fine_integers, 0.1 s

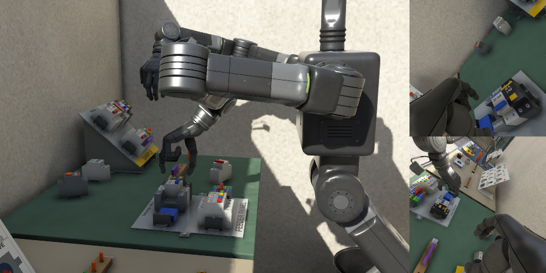R 521 -165 284, 0 0 -100, 18 98 0, 52, tips 15 13 124, 24 80 126, 6 80 125, -10 40 66, -21 39 60. L 400 99 120, 3 22 -97, -100 -4 -4, 37, tips 14 -10 124, 16 -83 126, 6 -43 74, -10 -41 66, -21 -39 59. Base. Camera 160 1099 458, 16 -96 -23, -99 -16 1
52117,-16499,28381,-2786,-31289,-72,5188,1503,1311,12442,2358,7987,12554,599,8011,12528,-962,3994,6631,-2142,3876,5966,39960,9857,11966,-21359,20384,2028,3745,1450,-1047,12444,1558,-8257,12573,643,-4327,7406,-981,-4069,6577,-2107,-3949,5897,0,0,0

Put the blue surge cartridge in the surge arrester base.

52119,-16507,28364,-2785,-31289,-56,5203,1493,1324,12442,2356,8006,12555,595,8017,12524,-965,4003,6560,-2125,3871,5972,38574,9935,12037,-21924,21474,771,3706,1425,-1101,12416,1577,-8246,12565,644,-4307,7391,-983,-4064,6592,-2154,-3945,5825,-2,-9,-1
